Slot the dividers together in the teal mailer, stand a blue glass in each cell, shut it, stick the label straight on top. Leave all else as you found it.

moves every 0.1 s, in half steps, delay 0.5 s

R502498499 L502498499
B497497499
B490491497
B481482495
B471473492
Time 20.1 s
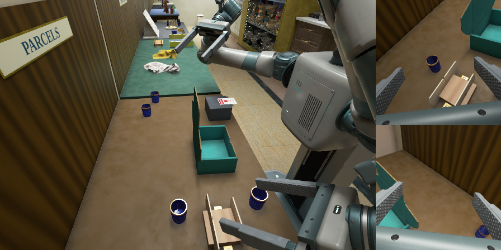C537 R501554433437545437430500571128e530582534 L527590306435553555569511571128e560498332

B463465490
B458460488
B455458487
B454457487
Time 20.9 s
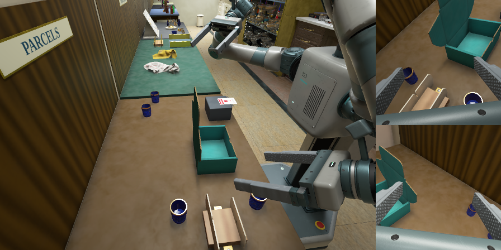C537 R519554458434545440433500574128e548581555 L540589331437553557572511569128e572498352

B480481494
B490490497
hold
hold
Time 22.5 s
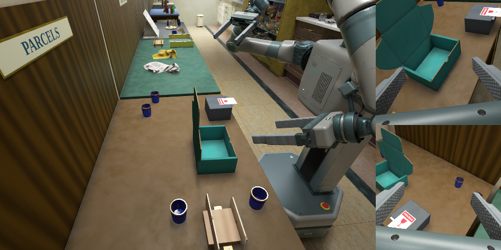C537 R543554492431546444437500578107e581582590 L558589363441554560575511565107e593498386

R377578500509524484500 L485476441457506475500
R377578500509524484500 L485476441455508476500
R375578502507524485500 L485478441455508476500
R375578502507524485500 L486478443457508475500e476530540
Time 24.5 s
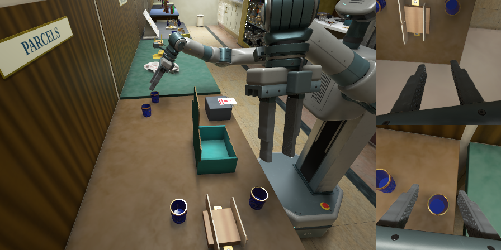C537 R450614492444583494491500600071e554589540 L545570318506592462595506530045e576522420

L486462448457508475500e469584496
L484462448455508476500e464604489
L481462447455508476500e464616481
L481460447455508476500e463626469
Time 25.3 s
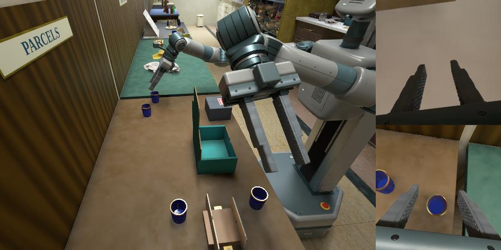C537 R450613493443582495491500600071e554589540 L539558300524555420597490522045e564552422

L477458449457510475500
L477456453457512475500
L480462462461518474500
L484468472463522473500
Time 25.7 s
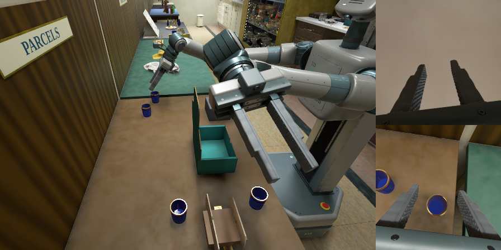C537 R450613493443582495491500600071e554590540 L536552293526533409596482521045e560567417

L484474480465526472500
L486478486466528472500
L488482490467530474500e511546524
L489484493469532473500e509526531
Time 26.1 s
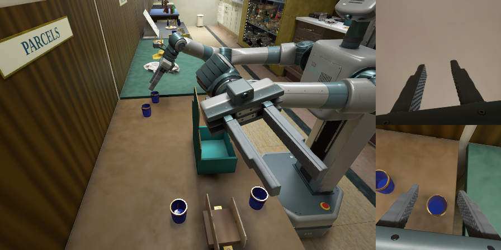C537 R450613493443582495491500600071e554589540 L532545284524506403594473521045e559582409

L490486497469532473500e507504536
L491486499471532472500
L492486501471530472500
L491488505471530472500
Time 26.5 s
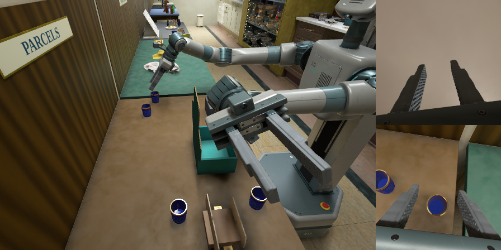C537 R450613493443582495491500600071e554589540 L528541280506482402591460513045e560595411

L490490508471532472500
L488492508471534472500
L486496509473534472500
L486498509475534471500
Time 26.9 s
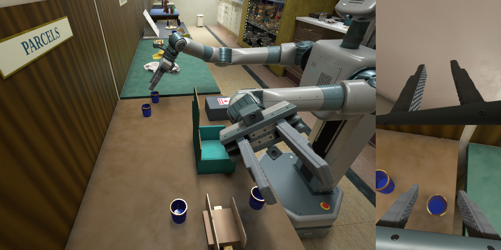C537 R450613493443582495491500600071e554589540 L526539280487468406586449505045e561594416

L488498508477534470500
L491498510477534470500e490516442
L493498511477534470500e490528436
L493500511478534468500
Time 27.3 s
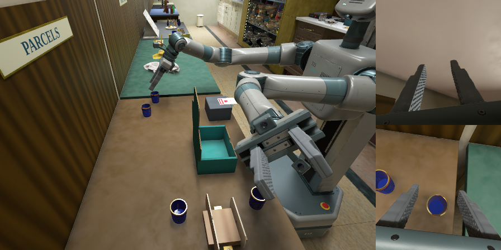C537 R450613493443582495491500600071e554589540 L525538281465457417577436501045e561578420

L493500511478534468500
L495500510480534467500
L496502512482534466500e497520414
L500500511483532466500e503564397
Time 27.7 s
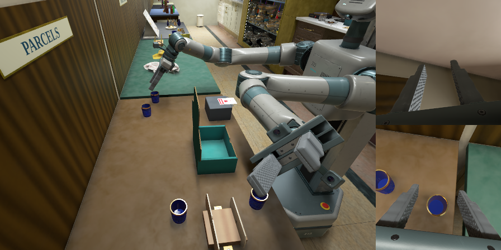C537 R450613493443582495491500600071e554589540 L523538282443454432565424497045e559575414

L500502513486532462500e515610376
L500504513488530462500e524614366
L500504511492522471500e523580398
L501502508e515542446
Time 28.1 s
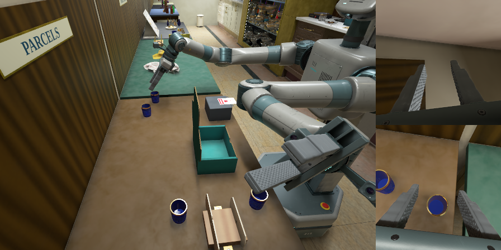C537 R450613493443582495491500600071e554589540 L521538284424459450549413496045e558579402

Le507520483
hold
hold
hold
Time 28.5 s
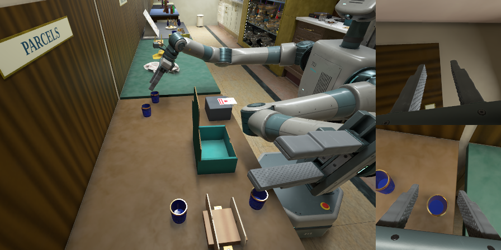C537 R450613492443582495491500600071e554589540 L521538285409474466529404496045e559591383

hold
hold
R504496501 L505494502
hold
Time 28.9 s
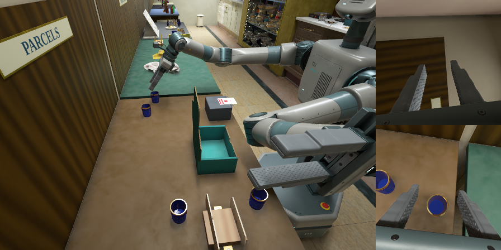C537 R450613493443582495491500600071e554589540 L521539286407478470524403496045e561596376

hold
R503496503
hold
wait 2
L502498506500508487500e514522457
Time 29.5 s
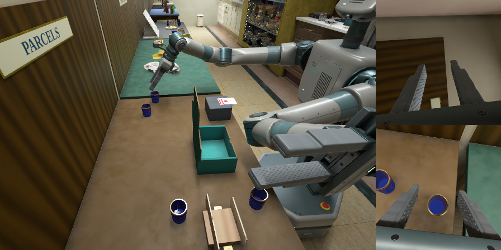C537 R450613492443582495491500600071e554589540 L521539286407478470525403496045e561596376

L504500511501516472500e527526414
L507504513500520460500e537526385
L508506512501520455500e542512381
L509508514502520453500e547502381
L510510516504518452500e551492382
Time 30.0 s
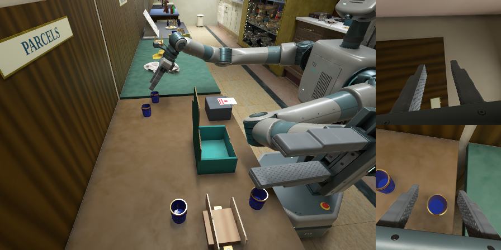C537 R451613493443582495491500600071e554589541 L521538286407478470525403496045e561596376

L511518517504516452500e554490389
L509530520501514451500e555494399
L502552525500508451500e562516407
L496574529495502451500e575538407
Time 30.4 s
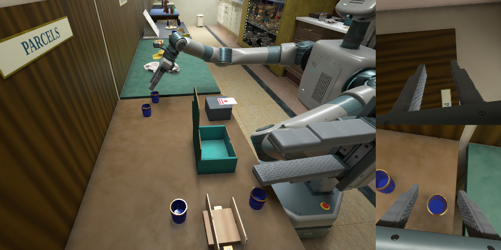C537 R451613493443582495491500600071e554589541 L521539288402495479506400495045e566599360

L489588534493496451500e587546405
L488594536491494452500e593536405
L489596536491494452500e591516410
L491594535491494452500e582494420
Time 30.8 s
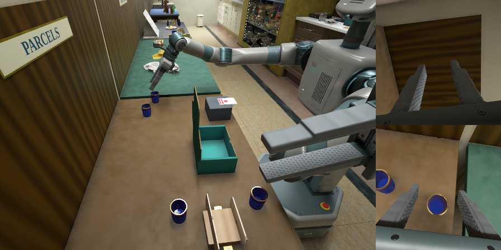C537 R451613493443582495491500600071e554589541 L522542290403523488478403494045e575598341

L491594535493494451500e571474430
L491592535493492451500e557458441
L493590534493492451500e544446452
L493588534491494452500e530438464
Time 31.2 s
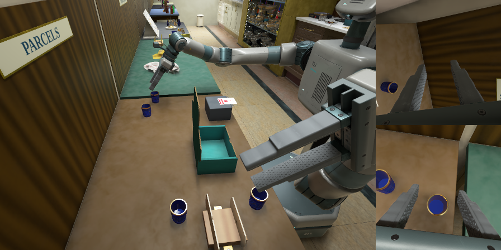C537 R451613493443582495491500600071e554589541 L521557296416552484448415496045e592604322

L495586534491494452500e517432475
L495586534491494452500e503428486
L495584534493492451500e487428500
L497584533493492451500e478430510
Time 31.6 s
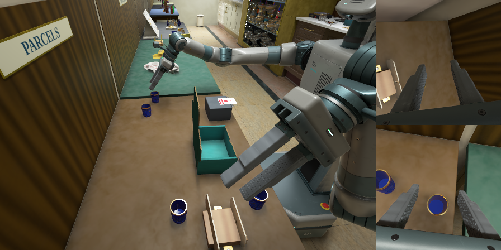C537 R451613493443582495491500600071e554589541 L519571300432570479429430497045e601600313

L497584533493492451500e465434521
Re498498494 L495586534491492452500e455440533
Re497500492 L496586536491492452500e444448546
L497580533492492454500e437458555
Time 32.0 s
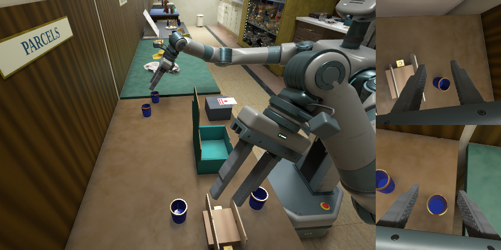C537 R451613493443582495491500600071e554589541 L518587306456585472412453496045e605589308

L500556523495496468500e450476544
L500528513496498484500e473488525
hold
L503498503
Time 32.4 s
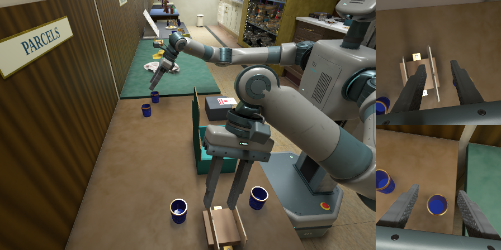C537 R451613493443582495491500600071e554589541 L517601311483593466402479493045e600578310

hold
hold
hold
hold
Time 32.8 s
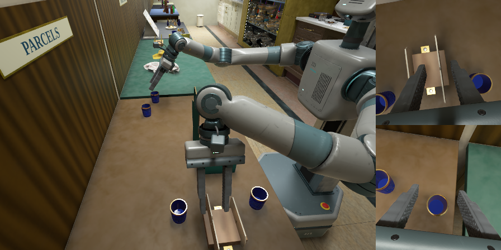C537 R450613493443582495491500600071e554590540 L516612315504593463400500490045e593573317

L501496504
hold
hold
L500522500e495500504
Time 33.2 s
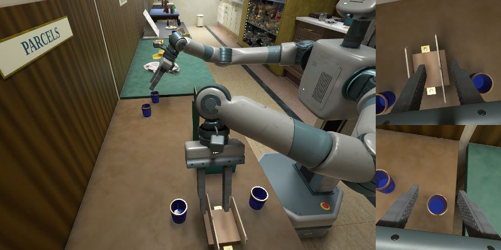C537 R451613493443582495491500600071e554589541 L516613315504593463400500490045e593572316

L499548498500498500500e498496501
L499564498e503500497
L500564500e501496497
L503554501e503498497
L503544501
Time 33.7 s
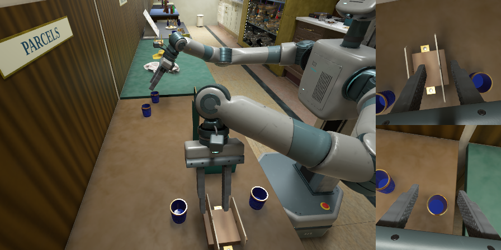C537 R451613493443582495491500600071e554589541 L516613315503593463400500490045e592572317

L503524501
hold
hold
hold
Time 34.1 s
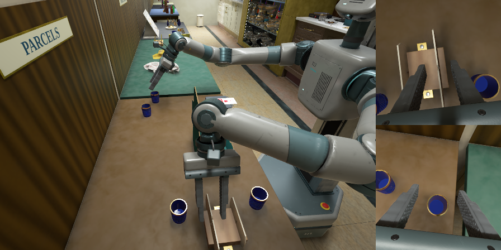C537 R451613493443582495491500600071e554589541 L515624315504593462401500489045e594572315

L501498502500500500460
L501498502500500500460
L501498502500500500460
L503496501500500500488
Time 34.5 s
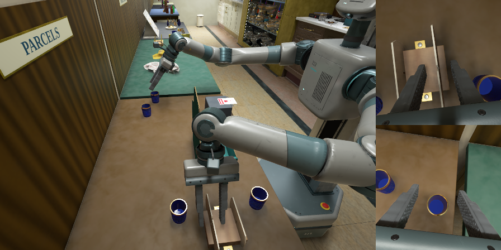C537 R451613493443582495491500600071e554589541 L515628315504593463401500489045e594572315

hold
hold
hold
L501470502
L503440503e494460508
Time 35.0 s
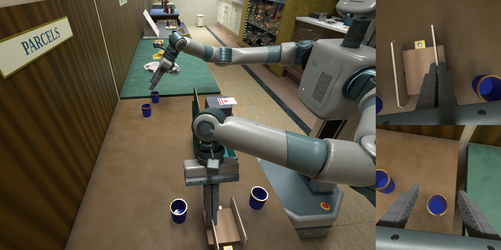C537 R451613493443582495491500600071e554589541 L515628315504593463401500489002e594572315

R503498501 L508404510e498426511
L518388521e505400513
L542400545e519398506
L565424570500502500500e533406497
L585456589e538418493
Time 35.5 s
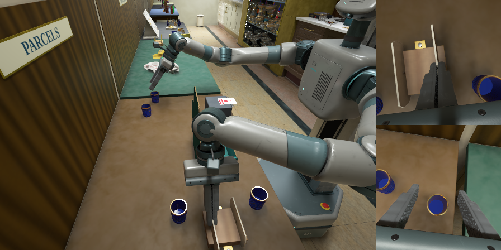C537 R451613493443582495491500600071e554589541 L515627314504593463401500489002e594572315

L595480600e535428496
L594494607501500497500e525434506
L584500616e508446516
L566500625501502497500e485460529
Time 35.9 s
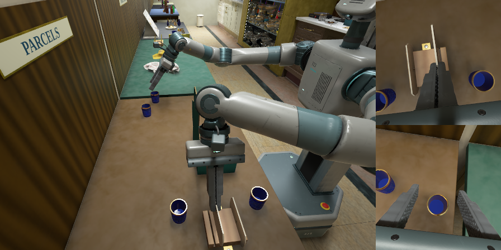C537 R451613493443582495491500600071e554590541 L518611317504593463401500490002e596558316

L546500634e464470543
L520500637e442472563
L495500640501502497500e432458588
L473500639e425458604
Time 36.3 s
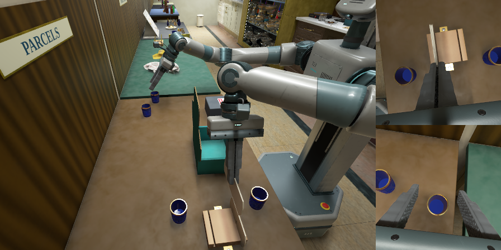C537 R451613493443582495491500600071e554590540 L533606335502592462400499491002e604542315

L458498636502502499500e421468611
L450496633
L449498625
L464500589501502502500
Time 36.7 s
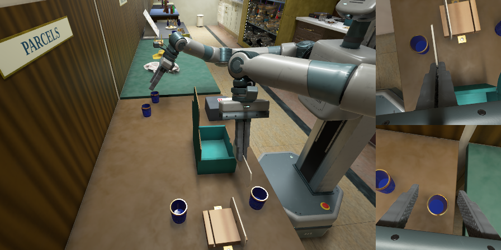C537 R451613493443582495491500600071e554589540 L540606353503592462400499492002e600538320

L482500549
hold
hold
hold
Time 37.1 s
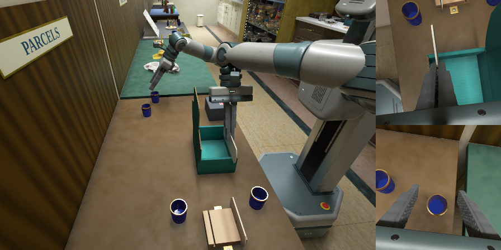C537 R451613493443582495491500600071e554589540 L533606378504593462400501493002e584532342

hold
L503498501
hold
L504498499
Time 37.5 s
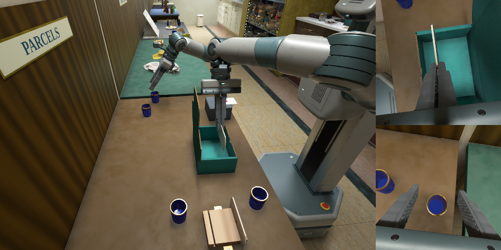C537 R450613493443582495491500600071e554589541 L529606387503593462400500493002e581532347

hold
hold
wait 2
L492514501
L482530502
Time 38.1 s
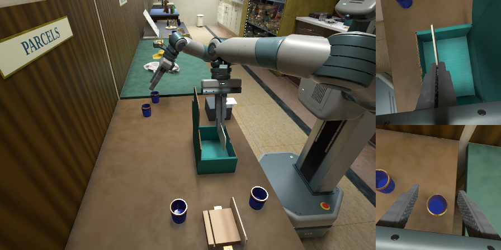C537 R451613493443582495491500600071e554589541 L529606387503593462400500493002e581532347

L475548502
L477558502
L486564503501502502500
L494568502
L498564501
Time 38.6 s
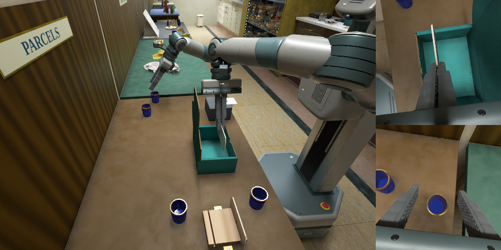C537 R451613493443582495491500600071e554589541 L529607387503593462400500493002e580533347

L500560500
L502546499
L503534501
hold
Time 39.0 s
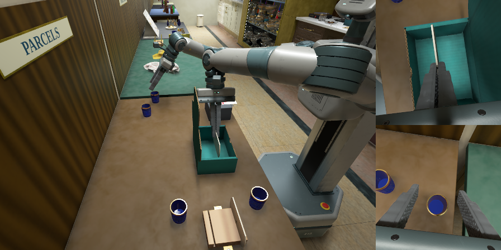C537 R450613493443582495491500600071e554589540 L525616387503593462400500493002e577537348

L502508499
hold
hold
L503498501
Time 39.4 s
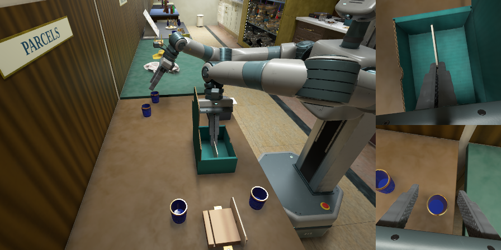C537 R451613493443582495491500600071e554589541 L525626387502593463400500494002e575543348

hold
hold
L503498501500500500510
L502498499500500500506
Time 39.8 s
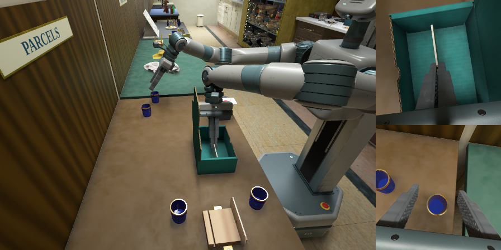C537 R451613493443582495491500600071e554589541 L525628387502593463400500494002e575544348

hold
hold
hold
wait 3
L503498501500500500512
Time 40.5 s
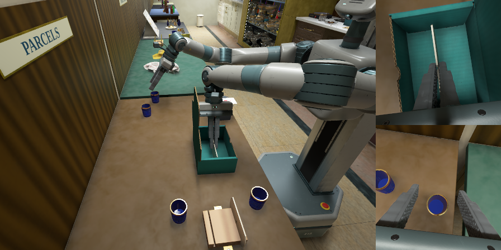C537 R451613493443582495491500600071e554589541 L525628387502593463400500494006e575544348

hold
hold
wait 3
L502474499
L504448499e508472506
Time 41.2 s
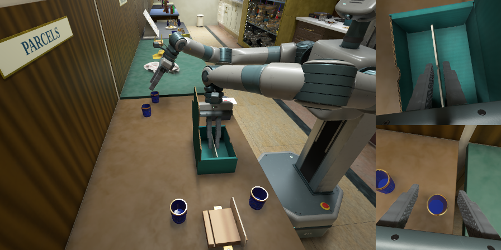C537 R451613493443582495491500600071e554589541 L525628387502593463400500494018e575544348

L511422496
L523412487
L533426456500498500500
L539450420497498499500
L542474392
L539490378497498499527
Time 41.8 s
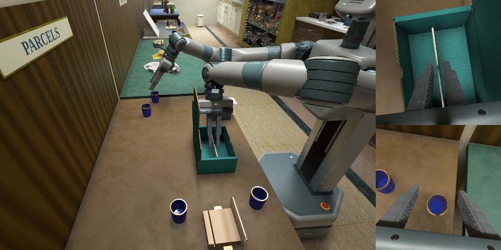C537 R450613493443582495491500600071e554589541 L525624387502593463400500494018e576542348

L533496373496496499500
L526498372e558512426
L517498371496496499500
L508496369
